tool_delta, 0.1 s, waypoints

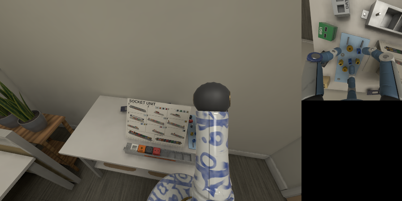R 340 707 404, -3 100 -1, -90 -2 43, 60, tips 0 -38 146, 33 19 147, -33 19 147. Base. Camera 812, 0 69 73, 100 0 0

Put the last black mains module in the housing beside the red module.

R405439514501498508499t500501500i500500500m500500500 B500500500
